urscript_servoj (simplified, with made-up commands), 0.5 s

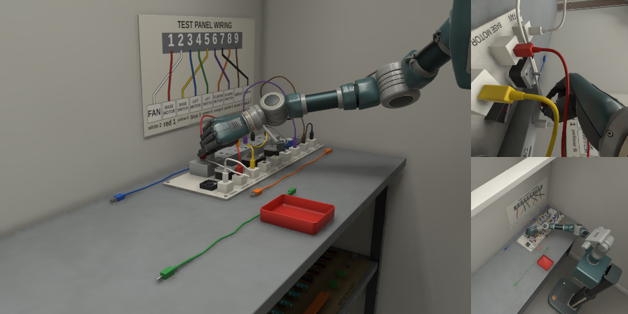R joints 45 34 -58 66 108 -22 -114, 712 -106 66, 76 6 -64, 7 98 18, 6, tips 13 32 124, 15 62 125, 7 44 68, -10 41 61, -21 40 56. Torso joints 779. Base. Camera 13 854 399, 51 -81 -28, -85 -53 1
servoj([0.7858, 0.5857, -1.0067, 1.1508, 1.8875, -0.3911, -1.9834])
rq_move(239)
set_thumb([0.013, 0.032, 0.124])
set_index([0.015, 0.062, 0.125])
set_middle([0.007, 0.044, 0.068])
set_ring([-0.010, 0.041, 0.061])
set_little([-0.021, 0.040, 0.056])
set_torso([0.779])
set_base([0.000, 0.000, 0.0000])

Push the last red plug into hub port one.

servoj([0.7875, 0.5893, -1.0097, 1.1564, 1.8842, -0.3893, -1.9759])
rq_move(202)
set_thumb([0.017, 0.021, 0.124])
set_index([0.015, 0.068, 0.125])
set_middle([0.006, 0.043, 0.074])
set_ring([-0.010, 0.041, 0.065])
set_little([-0.021, 0.039, 0.060])
